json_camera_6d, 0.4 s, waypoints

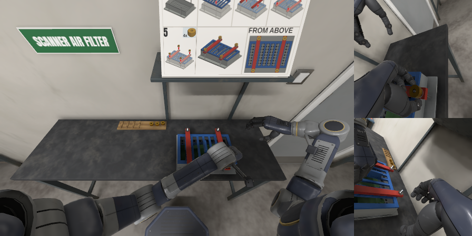R 376 74 603, -31 45 84, -76 -65 7, 65, tips 15 7 124, 21 86 126, 4 87 125, -12 87 122, -28 89 109. L 241 216 586, 0 66 75, -82 43 -37, 17, tips 13 -25 124, 17 -70 125, 6 -44 70, -10 -42 62, -21 -40 56. Base. Head 0 49. Camera 685, 0 -66 -75
{"right": {"position": [0.376, 0.074, 0.603], "rotation": [-0.574, 0.613, -0.543, -0.758, -0.648, 0.070], "gripper": 0.065, "thumb": [0.015, 0.007, 0.124], "index": [0.021, 0.086, 0.126], "middle": [0.004, 0.087, 0.125], "ring": [-0.012, 0.087, 0.122], "little": [-0.028, 0.089, 0.109]}, "left": {"position": [0.241, 0.216, 0.586], "rotation": [0.568, 0.622, -0.539, -0.823, 0.428, -0.374], "gripper": 0.017, "thumb": [0.013, -0.025, 0.124], "index": [0.017, -0.070, 0.125], "middle": [0.006, -0.044, 0.070], "ring": [-0.010, -0.042, 0.062], "little": [-0.021, -0.040, 0.056]}, "base": [0.000, 0.000, 0.000], "head": [0.001, 0.850]}

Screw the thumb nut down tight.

{"right": {"position": [0.376, 0.074, 0.604], "rotation": [-0.574, 0.613, -0.544, -0.758, -0.648, 0.070], "gripper": 0.064, "thumb": [0.015, 0.006, 0.124], "index": [0.021, 0.086, 0.126], "middle": [0.004, 0.087, 0.125], "ring": [-0.013, 0.087, 0.122], "little": [-0.028, 0.089, 0.109]}, "left": {"position": [0.241, 0.216, 0.586], "rotation": [0.568, 0.622, -0.539, -0.823, 0.428, -0.374], "gripper": 0.010, "thumb": [0.015, -0.030, 0.124], "index": [0.015, -0.066, 0.125], "middle": [0.006, -0.044, 0.074], "ring": [-0.010, -0.040, 0.066], "little": [-0.021, -0.040, 0.059]}, "base": [0.000, 0.000, 0.000], "head": [0.000, 0.849]}
